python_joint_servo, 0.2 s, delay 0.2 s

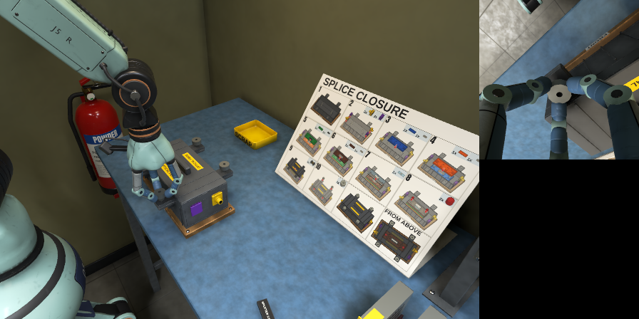R joints 15 -4 138 4 38 -38, 267 -75 113, 0 0 -100, 94 33 0, 20, tips 0 -18 146, 15 9 146, -15 9 146. Torso joints 259. Base. Camera 121 -600 581, 46 66 -60, 81 -59 -2
arm.servo_j([0.269, -0.076, 2.408, 0.070, 0.668, -0.662])
arm.gripper.move(0.020)
arm.move_thumb(0.000, -0.018, 0.146)
arm.move_index(0.015, 0.009, 0.146)
arm.move_middle(-0.015, 0.009, 0.146)
torso.move(0.259)
base.move(0.000, 0.000, 0.000)

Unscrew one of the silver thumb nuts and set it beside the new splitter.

arm.servo_j([0.269, -0.076, 2.405, 0.067, 0.673, -1.559])
arm.gripper.move(0.005)
arm.move_thumb(0.000, -0.007, 0.141)
arm.move_index(0.003, -0.001, 0.139)
arm.move_middle(-0.002, 0.004, 0.140)
